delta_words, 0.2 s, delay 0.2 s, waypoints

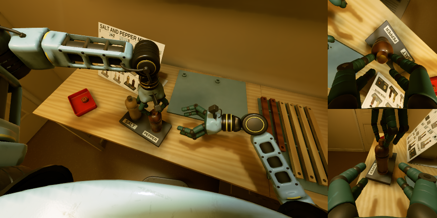R 79 449 230, -90 38 24, 26 0 97, 65, tips 19 -41 131, 19 41 131, -19 40 131, -19 -41 131. L -43 427 278, 0 100 0, -95 0 -31, 31, tips 19 24 131, 19 -23 131, -19 -23 131, -19 23 131. Base. Camera 607, 0 84 54, 100 0 0

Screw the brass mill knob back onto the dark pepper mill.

R left 1 down 1 tipaway 0 open 1t500500500i500500500m500500500r500500500 L left 10 near 8 ccw 42 close 1t500499500i500500501m500500499r500500500 B500500500
